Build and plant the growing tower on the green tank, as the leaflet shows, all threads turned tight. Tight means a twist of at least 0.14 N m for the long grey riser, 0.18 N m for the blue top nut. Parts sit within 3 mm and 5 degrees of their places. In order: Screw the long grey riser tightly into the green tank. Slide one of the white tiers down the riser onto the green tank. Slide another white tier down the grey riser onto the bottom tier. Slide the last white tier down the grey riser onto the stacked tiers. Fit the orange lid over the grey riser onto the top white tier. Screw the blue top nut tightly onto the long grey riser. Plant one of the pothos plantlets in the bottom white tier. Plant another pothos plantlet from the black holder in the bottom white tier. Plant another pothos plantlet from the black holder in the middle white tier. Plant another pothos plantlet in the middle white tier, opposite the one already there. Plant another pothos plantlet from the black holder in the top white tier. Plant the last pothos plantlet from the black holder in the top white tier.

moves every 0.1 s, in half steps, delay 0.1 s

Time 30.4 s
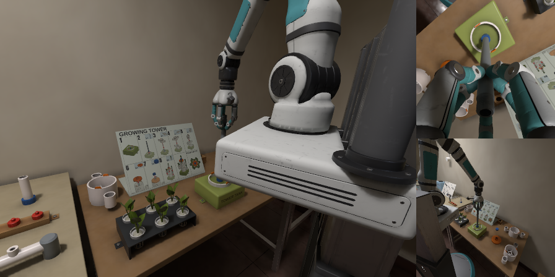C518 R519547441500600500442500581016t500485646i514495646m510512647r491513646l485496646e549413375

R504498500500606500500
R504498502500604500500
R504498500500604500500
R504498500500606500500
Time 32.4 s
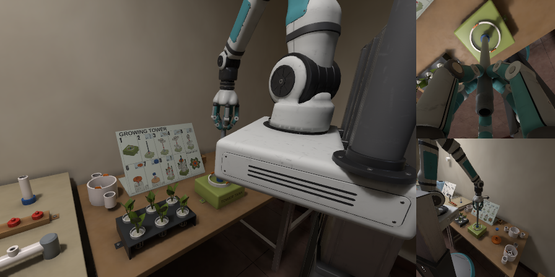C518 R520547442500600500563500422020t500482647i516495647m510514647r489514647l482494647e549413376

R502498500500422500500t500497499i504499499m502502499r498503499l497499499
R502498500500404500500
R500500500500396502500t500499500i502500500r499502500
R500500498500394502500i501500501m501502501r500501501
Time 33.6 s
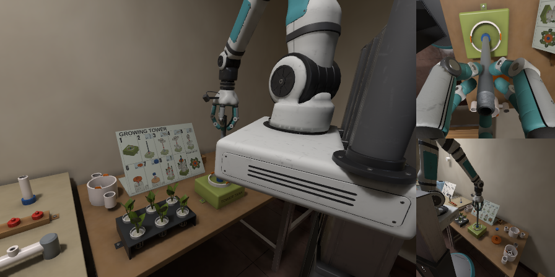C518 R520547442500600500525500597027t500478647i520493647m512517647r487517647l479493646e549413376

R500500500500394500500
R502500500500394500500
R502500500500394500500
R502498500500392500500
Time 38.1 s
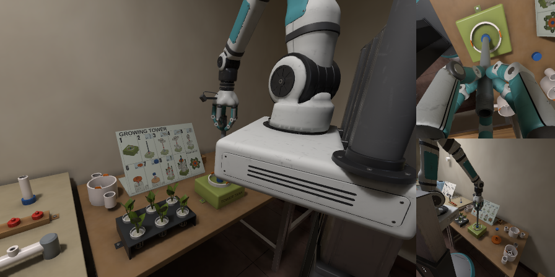C518 R519548442500600500564500577015t500485646i514495646m509512647r491513646l485495646e548413376

R504498498500604500500
R504498498500606500500
R502498498500606500500
R502498498500604500500m484482484r512479485l522507485
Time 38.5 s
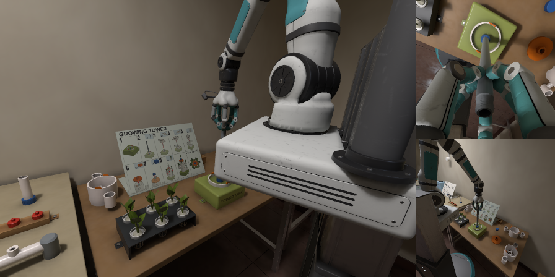C518 R520548442499600500600501509015t500485646i514495646m509512646r491513646l485494646e549413376

R502498500500602500500
R502498500500590500500
R502496498500574500500t500513493i484506490m488486489r510484489l517506489
R502496498500548500500t500504498i495502497m496495497r504494497l506502497
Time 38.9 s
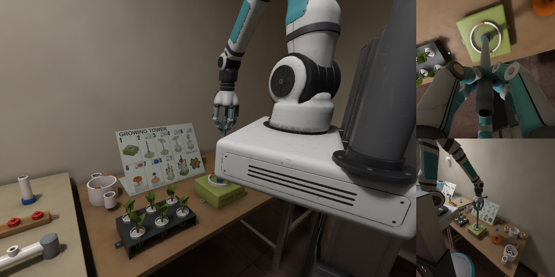C518 R520548442500600500584500446015t500485646i514496646m508512646r490513646l485494646e549413376

R502498500500524500500t500499500i501500500m501500500r500501500l499500500
R502498500500512500500
Rm500501500r500500499
R500498500500478500500t500500499i500500499m500501499r499500499l500500499
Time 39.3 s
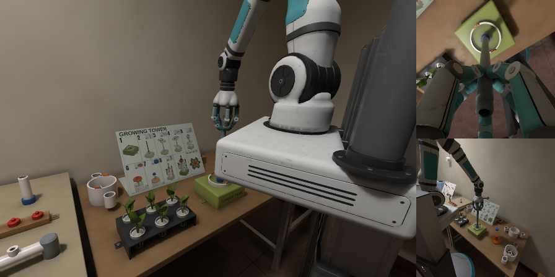C518 R520548442500600500563500422019t500483647i515495646m510513647r490515647l483494647e549413376

R500498500500446500500t500497499i503499499m501502499r498502499l498499499
R502498500500420500500t500496499i504499499m502503499r498503499l497499499
R502500498500404500500t500497500r498502500
R502500498500396500500i502499501m502503501r499501501l498500501
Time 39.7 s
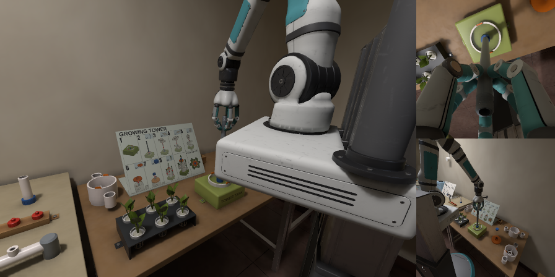C518 R520548442500600500581500441021t500481646i517495645m510514646r488515646l482493646e549413376

R500500500500394500500i501499501l500500501
R500498500500394500500i501500501m501501500
R502498500500396500500
R502498500500396500500
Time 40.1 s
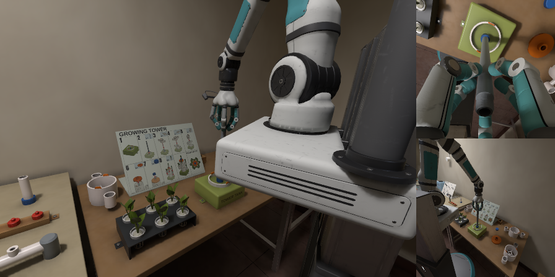C518 R520548442500600500599500514027t500479646i520493646m512517647r487517647l479493646e549413376

R502500500500394500500
R500500500500394500500
R502500500500394500500
R502498500500396500500l499500500
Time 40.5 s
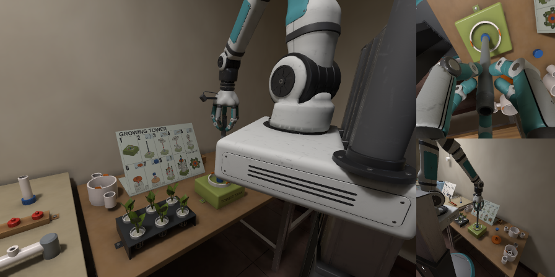C518 R520548442500600500552500586027t500479646i520494646m513517646r487517647l480493646e549413376

R502498500498396500500
R500498500500394500500
R500500500500394500500
R500500498500400500500t500502500i498500500m499498500r502498499l502501500
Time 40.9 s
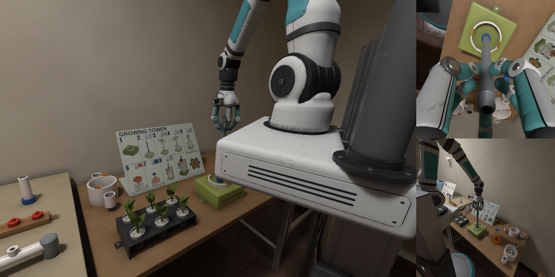C518 R520548442500600500476500597027t500479646i520494646m513517646r487517647l479493646e549413376

R502500498500416500500t500504500i496501500m497497500r504496499l504502500
R502498500500440500500m497497500r504496500
R502498500500470500500t500504500i496501500m497496500r503497500l505501500
R500500500500490500500t500504500i499500500m497496500r503496500l505501500
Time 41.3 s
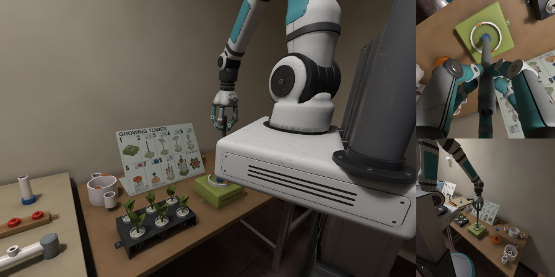C518 R520548442500600500424500565021t500482646i518494647m511515647r490514646l482494647e549413376

Rt500502500i500500499m500499500r500499500l505501500
Rt500500499i498500499m499498499r501499499l501501499
R502500500500512500500t500506497i490503495m494491495r506492495l508503495
R502500500500536500500t500513493i481506490m489484489r511485489l516506489
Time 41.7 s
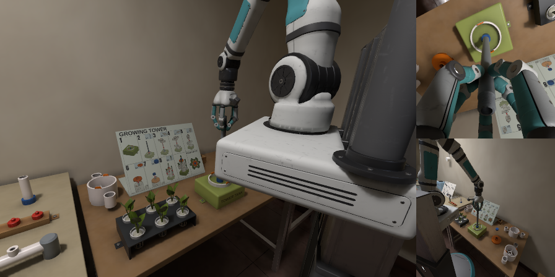C518 R520548442500600500421500561018t500483647i518494647m510515647r490513647l485495647e549413376

R502500500500562500500l516505490
R502500500500586500500m489485489l516505490
R502498500500602500500t500512493r511485489l516504490
R502498500500606500500t500514492i481507488m487483487r512484488l519505488
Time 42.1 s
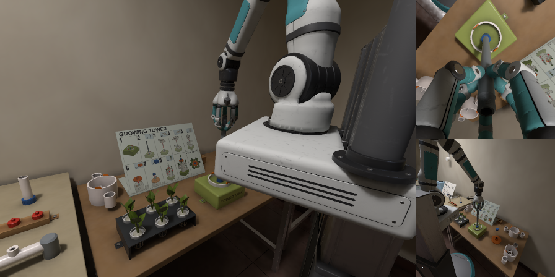C518 R520548442500600500453500588015t500484646i516494646m510513647r491512646l486496646e548413376

R500500500500608500500t500516491i479508486m486482486r513482486l521506487
R500498500500608500500t500516490i477508485m485481485r514481485l522506486
R502498500500608500500
R502498500500608500500
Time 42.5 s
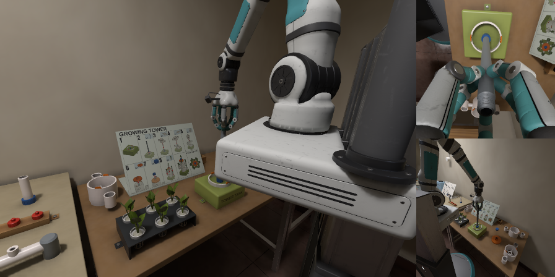C518 R520548441500600500531500595015t500485646i516495646m509513646r491512646l486496646e548413376

R502498502500608500500i478509485r513481485
R502498502500608500500m483482484l522503486
R500498502502600500500i479513485m481484484r509479485l522501486
R502498502502584500500i480515485m479486484l522498486
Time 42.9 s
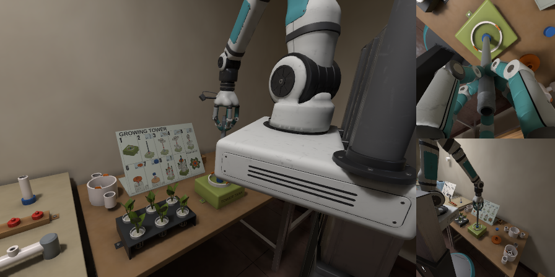C518 R520548441500600499585501552015t500485646i514491646m513510646r495513646l486499646e548413376

R502498504500562500500i481517485m477486484r505477486l522496487
R502498502500532500500i483519486m477488485l523493487
Ri484521486m476489485r503475486l524490486
Ri485522486m475490485r502475486l524488486
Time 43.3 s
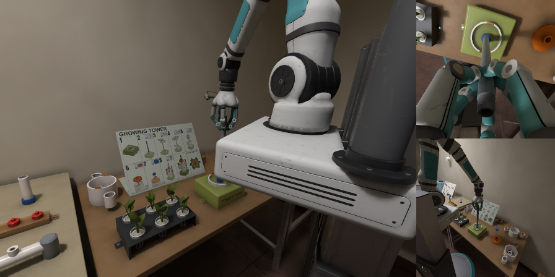C518 R520548441500600500600500501015t500485646i512489645m514508645r497515645l486502645e548413376

R502498502500502500500t501516490i485523486m474490485r501474486l524487486
Rt501516490i486524486m474491485r500473486l525485486
Rt500510494i489514492m485492491r503484491l516493492
R502496502t500502499i498503499m497499499r500497499l503499499
Rt500499500i501500500m500501500r500501500l499500500
R502494502m500501500r499500500
R502492502t500500499i501500499r499500499
R502490500t500500499m500501499r499500499l500499499
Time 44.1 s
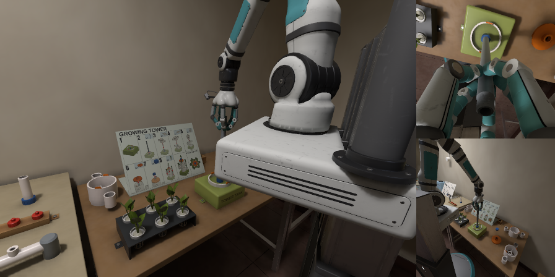C518 R520548441500600500600500499019t500483647i513488646m515509646r497516646l484502646e549413376

R502482500t500497500i503499500m502503500r498503500l498498499
R502464500t500492500i508500501m503508501r491506501l493493500
R502446500t500488500i512501501m503512501r489507501l487491500
R502430498t500491500i511502501m502511501r490506501l489491501
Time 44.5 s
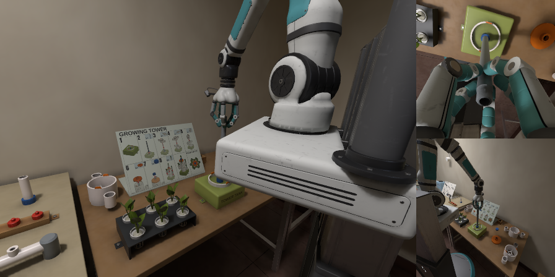C518 R520544442500600500600500499025t500479646i517488645m516512646r494519646l481499645e550412373

R500418500502500500500t500500501i503503501m498504501r497500501l499496501
R500410500500500500500t500501500i503502500m500503500r497501500l500498501
R502416500t500497500i505500500m502504500r496503500l498499500
R502440500t500492500i509498500m505508500r494506500l493497500
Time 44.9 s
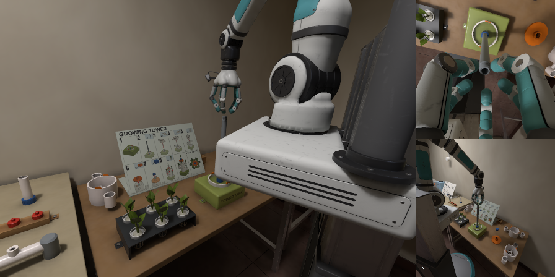C518 R520526442499600501600501499038t500473647i525491647m516521647r485523647l473492647e555412361

R500466500t500489500i510497500m506509500r493508500l490497500
R500486502
Rt500496500
Rl498499500
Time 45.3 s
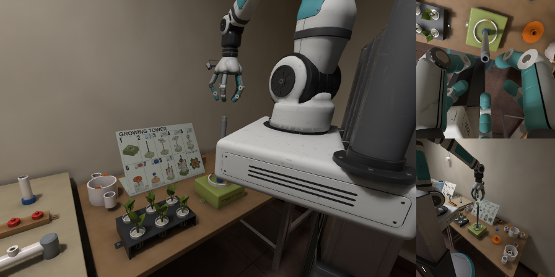C518 R520518441499600501600501499056t500463647i534489646m521529647r479529647l466489646e557412357

Ri501500500
B498500500
B490497500
B476492500
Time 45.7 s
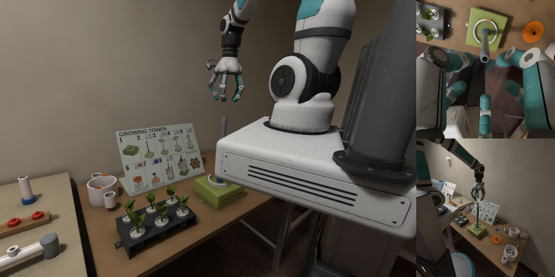C518 R520518442500600500600500499062t500461647i536488646m523531647r477531647l463488647e557412357

B463486500
B452483500
B446481500
B443480500
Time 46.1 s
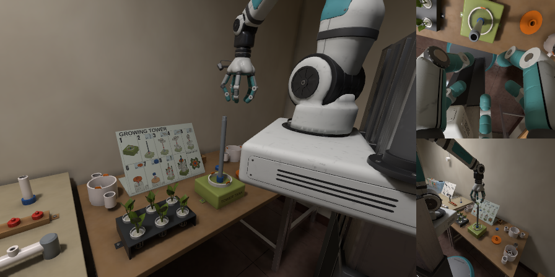C518 R532518439500600500600500499062t500461647i537488646m523531647r477531647l463488647e572412354

B446480500
B451482500
B460486500
B472490500
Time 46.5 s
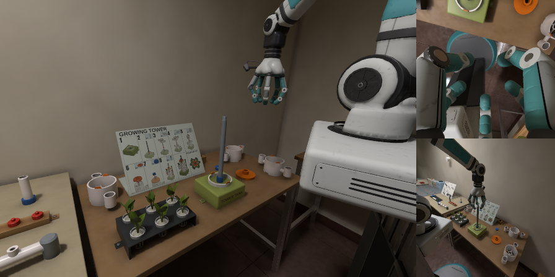C518 R557517434499600500600501499062t500461647i537488646m523531647r477531647l463488647e597412350

R494500499 B486495500
hold
hold
hold
